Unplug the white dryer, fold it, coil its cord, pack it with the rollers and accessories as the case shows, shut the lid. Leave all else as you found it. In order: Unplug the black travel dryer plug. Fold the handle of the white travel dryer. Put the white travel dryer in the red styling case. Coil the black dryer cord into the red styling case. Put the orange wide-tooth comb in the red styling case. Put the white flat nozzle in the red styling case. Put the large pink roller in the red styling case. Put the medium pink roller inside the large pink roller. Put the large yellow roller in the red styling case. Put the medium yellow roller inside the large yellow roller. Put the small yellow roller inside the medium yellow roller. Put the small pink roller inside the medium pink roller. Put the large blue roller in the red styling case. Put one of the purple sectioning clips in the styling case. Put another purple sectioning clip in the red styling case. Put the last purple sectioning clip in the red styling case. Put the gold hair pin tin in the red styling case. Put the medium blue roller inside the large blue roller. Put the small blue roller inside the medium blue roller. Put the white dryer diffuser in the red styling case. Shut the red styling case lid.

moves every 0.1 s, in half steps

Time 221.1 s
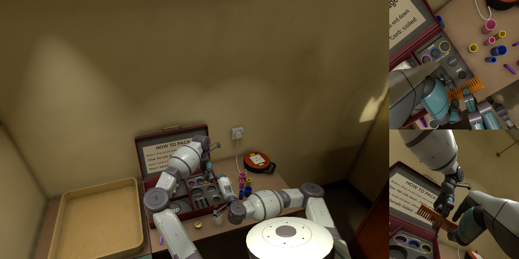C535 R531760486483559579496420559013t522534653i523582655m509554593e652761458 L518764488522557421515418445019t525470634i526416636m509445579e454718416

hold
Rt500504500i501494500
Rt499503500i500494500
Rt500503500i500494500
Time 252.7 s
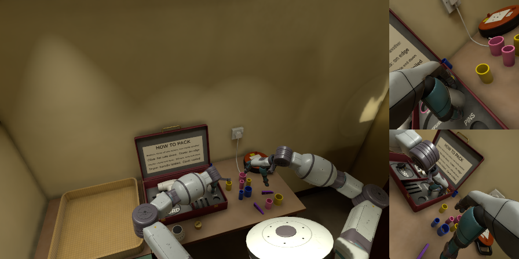C535 R587758491501600500435500576119t522486652i530630654m506630655e705736431 L523800513496600501501501400053t522485653i530412655m505412655e441734407

Lt500501500i500499500m500499500
Li500499500m500499500
Lt500504500i500496500m500496500
Lt500506500i500489500m500490500
Lt500507500i500485500m500486500
Lt500504500
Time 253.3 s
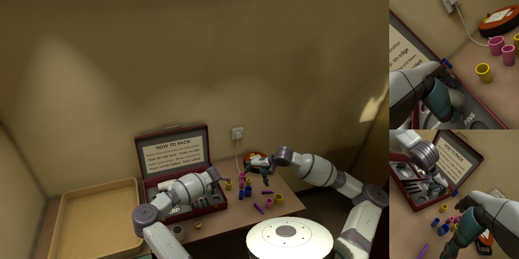C535 R587758491501600500435500576119t522486652i530630654m506630655e705736431 L523800513496600500501501400064t522489653i530405655m505405655e441734407

Lt500501500
Lt500498500i499499500
R508500502 L500492500t500497500
R527496509 L500466500t500496500e500478500
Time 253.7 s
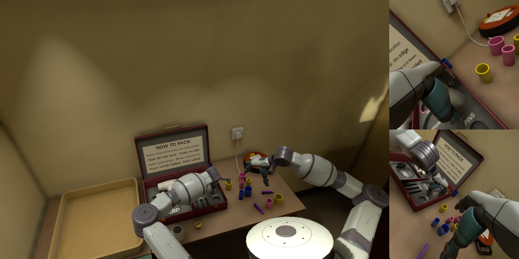C535 R587758491501600500435500576119t522486652i530630654m506630655e705736431 L523799513496600500501501400073t522490653i530397655m505397655e441734407

R550492516 L502434501500502500500e500462500
R576488522e541490458 L511406505500506500500e504452502
R593488529e547490450 L530406513498516499500e515456510
R606488535e548492444 L563434534498536499500e535476529
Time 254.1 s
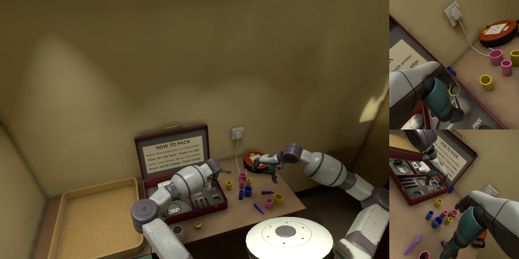C535 R602755496501600500435500576119t522486652i530630654m506630655e713735423 L525782515496600501496500400071t522488653i529397655m505397655e442725408

R613494539e546496445 L594472554498554499500e557502547
R616496540e543496445 L607496563498562499500e574518557
R613496539e536496451 L607504563499562497500e584526560
R606500535e530496457 L606510560499562497500e597534562
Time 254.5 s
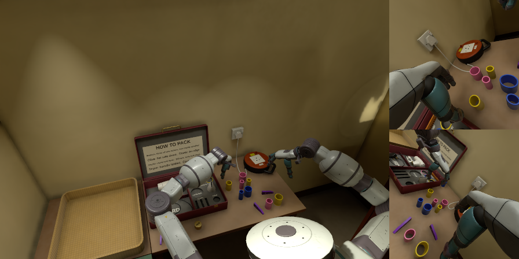C535 R626754503501600500434501576119t522486652i530630654m506630655e722734411 L547779526497600500454499411070t522488653i529397655m505396655e458727419

R590506530 L605512559501560498500e608540561
R570516522 L601520557501558498500e621542558
R546520514 L590526552499552497500e626538552
R522512509 L570532539500542500500e609532537
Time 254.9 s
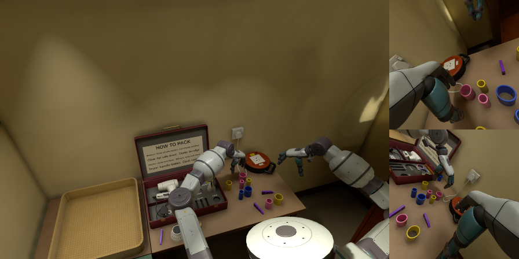C535 R642757507501600500434501576119t522486652i530630654m506630655e726733404 L569782538499600499421499438070t522488653i529397655m505396655e484735431

R505504503 L547530526502528501500e580524522
R498498499501500498500 L521518513503512499500e536512509
hold
L496500500500500500500
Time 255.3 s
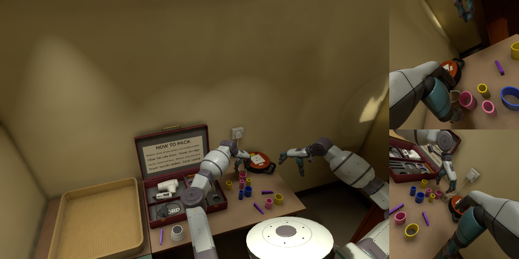C535 R643757508501600500434501576119t522486652i530630654m506630655e726734404 L575787541499600500414499449070t522488653i529397655m505396655e494738434

hold
hold
L500500500
hold
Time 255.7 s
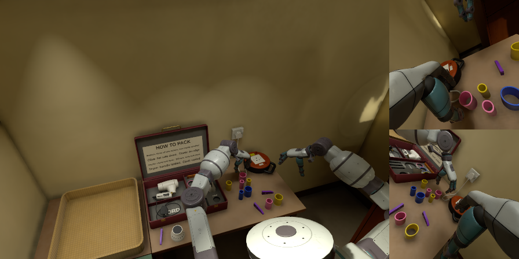C535 R643757508501600500435501576119t522486652i530630654m506630655e726734404 L575787541499600500414499449070t522488653i529397655m505396655e495738434

L498496499
hold
hold
hold
